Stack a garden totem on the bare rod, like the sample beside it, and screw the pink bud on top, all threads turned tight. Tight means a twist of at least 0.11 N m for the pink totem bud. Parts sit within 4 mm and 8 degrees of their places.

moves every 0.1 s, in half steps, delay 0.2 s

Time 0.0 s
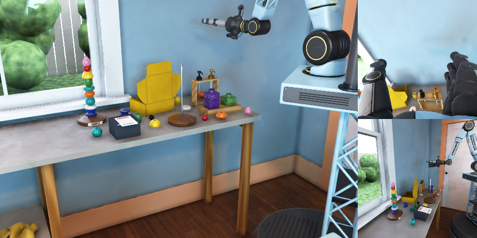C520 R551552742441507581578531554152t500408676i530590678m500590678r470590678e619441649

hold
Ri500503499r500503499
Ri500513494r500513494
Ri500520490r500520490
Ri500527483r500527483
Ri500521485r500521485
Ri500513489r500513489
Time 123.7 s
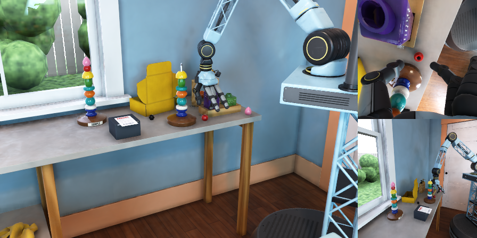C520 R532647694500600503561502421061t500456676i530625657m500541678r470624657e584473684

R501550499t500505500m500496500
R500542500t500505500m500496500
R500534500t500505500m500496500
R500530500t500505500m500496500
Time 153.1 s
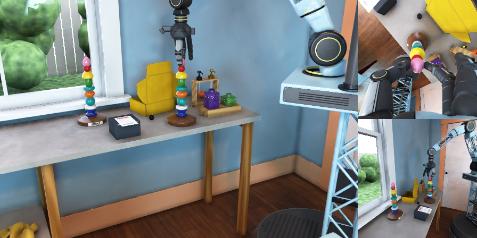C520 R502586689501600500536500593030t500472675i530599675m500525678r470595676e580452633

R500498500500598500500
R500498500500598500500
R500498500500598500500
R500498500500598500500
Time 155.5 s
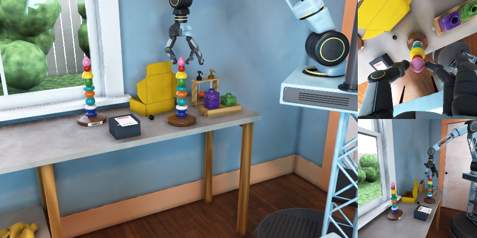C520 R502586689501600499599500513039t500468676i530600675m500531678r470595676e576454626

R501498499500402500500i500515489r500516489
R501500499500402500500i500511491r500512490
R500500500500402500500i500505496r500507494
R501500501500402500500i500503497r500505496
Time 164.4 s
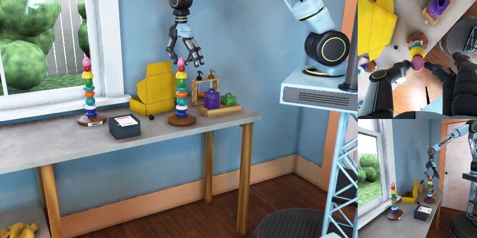C520 R502586688500600499589500455034t500471676i530594677m500528678r470595676e572456619

R500500500500444500500
R501500501500420500500i500506497r500505497
R501500501500406500500i500517491r500517491
R501498499500400500500t500499500i500523486r500519489
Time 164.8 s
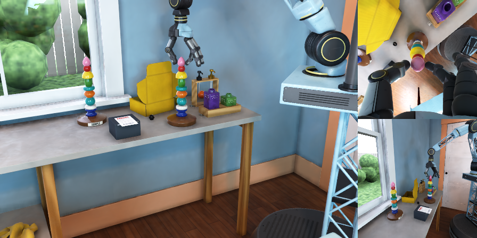C520 R502586688500600499598499480039t500469676i530594677m500531678r470595676e573455622

R500500500500400500500t500499500i500516490r500517489
R500500500500400500500i500513490r500512491
R500500500500402500500i500508493r500510492
R500498500500402500500i500506495
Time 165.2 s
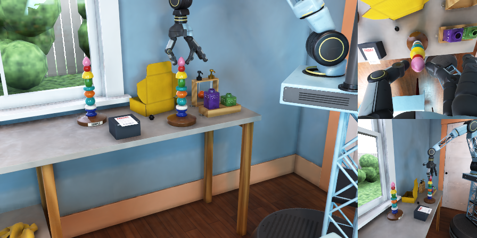C520 R502587688501600500583499555040t500467676i530618663m500531678r470618663e577453628

R500500500500402500500r500503497
R500500500500402500500i500502498r500502498
R503500500500402500500
R503498500500402500500
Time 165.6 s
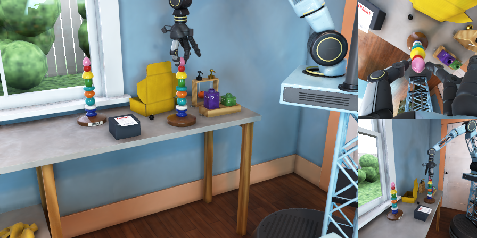C520 R502586688501600500537499593041t500467676i530624658m500531678r470623658e581452634

R500498500500402500500
R500500500499402499500
R500500500499402499500
R500500500500402500500
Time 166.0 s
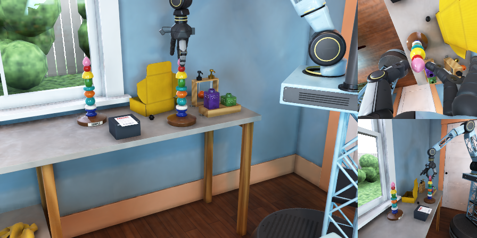C520 R502586688501600501462499592041t500467676i530624657m500531678r470624657e584451639

R500498500500402500500
R500500500500402500500
R501500501500402500500
R501500501500402500500
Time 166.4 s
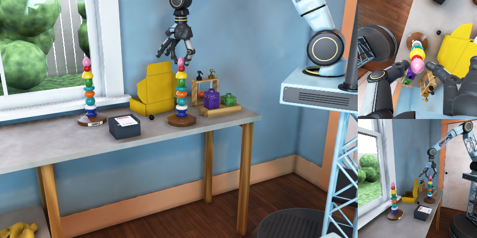C520 R502586688500600501416500554041t500467676i530624657m500531678r470624657e587451645

R500500500500402500500
R500500500500402500500
R500500500499402499500
R501498501500402500500
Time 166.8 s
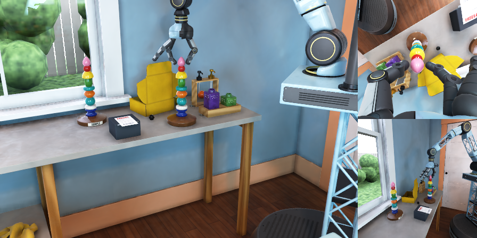C520 R502586688500600501401500488041t500467676i530624657m500531678r470624657e590451650

R500500500500404500500
R501500501500404500500
R500500500500402500500
R500500500500402500500
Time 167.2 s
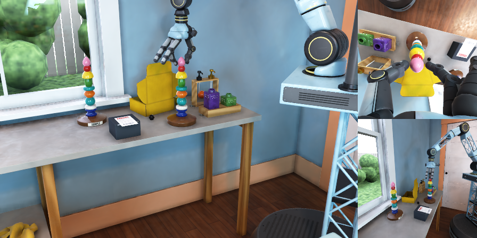C520 R502586688499600500431500428041t500467676i530624657m500531678r470625657e593452656

R500500500500402500500
R500500500500402500500
R501500501500402500500
R501500501500402500500
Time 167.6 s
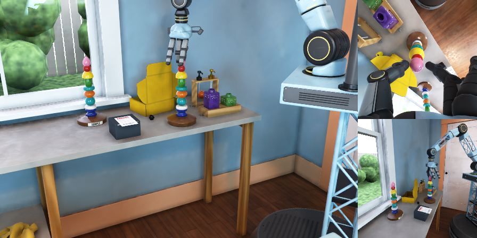C520 R502586688499600500493500400041t500467676i530624657m500531678r470625657e596453663

R500500500500402500500
R500500500500402500500
R500500500500412500500
R500500500500430500500
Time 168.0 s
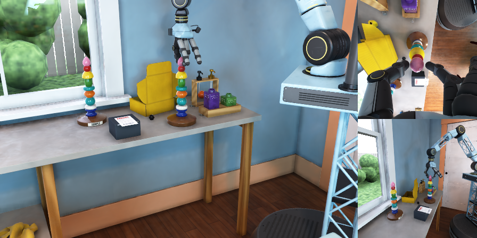C520 R502586688500600499558500418041t500467676i530624657m500531678r470625657e599456670

R500500500500456500500
R500500500500480500500
hold
hold
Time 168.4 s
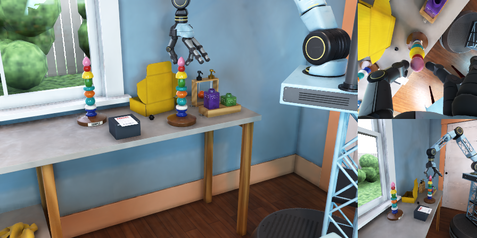C520 R502586688500600499587500451041t500467676i530624657m500531678r470625657e600457674

hold
R500500500500498500500t500501500m500498500
Rt500505500m500495500
Rm500495500
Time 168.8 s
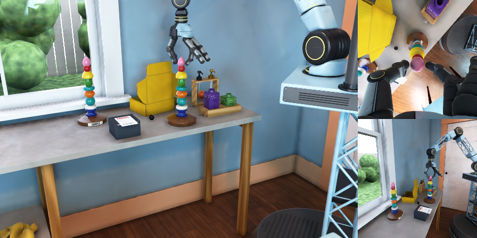C520 R502586688500600499587500452040t500467676i530624657m500531678r470625657e600457674

R500500500500502500500t500505500m500495500
R500500500500504500500t500499500m500499500
R500500500500510500500t500506498i500498502m500489497r500498502
R500500500500532500500t500514495i500494505m500479492r500493506
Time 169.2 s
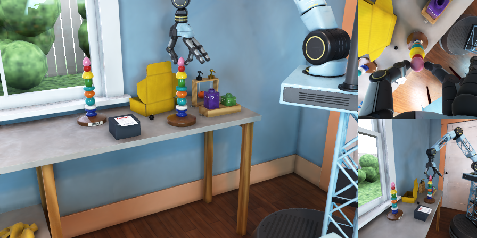C520 R502586688500600499587500450034t500470676i530624657m500527678r470625657e600457674

R500500500500556500500t500520493i500493506m500471488
R500500500500578500500i500492506r500492506
R500500500500590500500i500492506m500472489r500492506
R500500500500598500500i500492506r500492506
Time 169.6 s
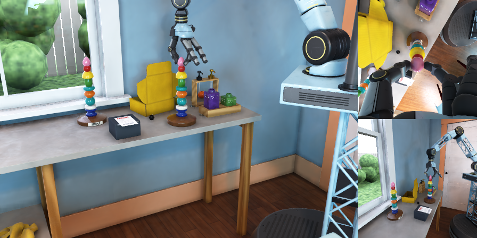C520 R502586688500600499565500424030t500472675i530618663m500525678r470617663e599456670

R501500499500600500500i500492505r500492505
R501500499500598500500i500492505r500492505
R501500499500598500500i500492505r500492505
R501500499500598500500i500492505r500492505
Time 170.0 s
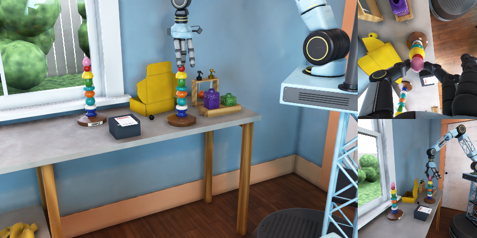C520 R502586688499600500494500400029t500472675i530607670m500525678r470606671e596454663

R501500499500598500500i500492504
R501500499500598500500i500493503
R502500496500598500500
R502500496500598500500i500497502
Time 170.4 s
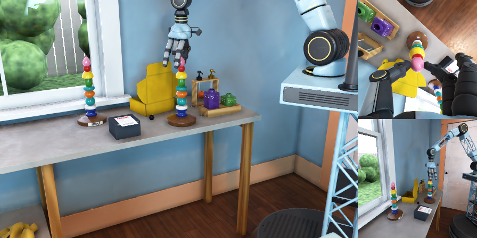C520 R502586689499600501432500427029t500472675i530597675m500525678r470600675e593452656

R502500496500598500500
R502500496499598499500
R502500496499598501500
R500500497500598500500
